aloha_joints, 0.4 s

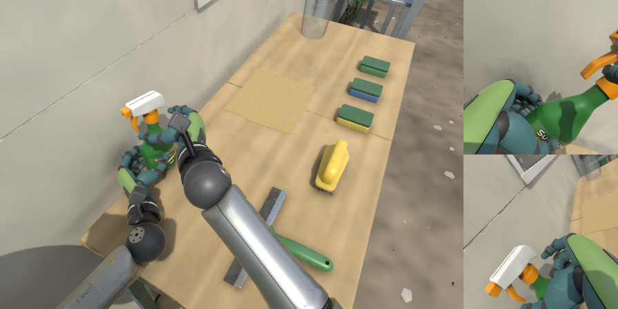R joints 55 -2 -66 79 15 -35 113, 588 284 180, 4 94 -33, 100 -5 0, 51, tips 15 2 124, 15 92 125, 6 43 75, -10 40 66, -21 39 60. L joints 2 8 -12 103 -68 -60 158, 582 321 64, 99 11 -10, 11 -99 0, 46, tips 15 -16 124, 21 -77 125, 4 -78 125, -12 -78 122, -28 -76 109. Camera 262 -35 600, 59 27 -76, 46 -89 4
[0.037, 0.143, -0.212, 1.795, -1.186, -1.044, 2.765, 0.48, 0.015, -0.016, 0.124, 0.021, -0.077, 0.125, 0.004, -0.078, 0.125, -0.012, -0.078, 0.122, -0.028, -0.076, 0.109, 0.954, -0.037, -1.147, 1.377, 0.266, -0.608, 1.964, 0.53, 0.015, 0.002, 0.124, 0.015, 0.092, 0.125, 0.006, 0.043, 0.075, -0.010, 0.040, 0.066, -0.021, 0.039, 0.060]

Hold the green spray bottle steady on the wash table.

[0.037, 0.143, -0.212, 1.795, -1.185, -1.044, 2.766, 0.31, 0.017, -0.043, 0.118, 0.020, -0.062, 0.122, 0.004, -0.069, 0.123, -0.012, -0.073, 0.121, -0.028, -0.073, 0.109, 1.033, -0.114, -1.273, 1.237, 0.185, -0.545, 2.154, 0.53, 0.015, 0.002, 0.124, 0.015, 0.092, 0.125, 0.006, 0.043, 0.075, -0.010, 0.041, 0.066, -0.020, 0.039, 0.060]
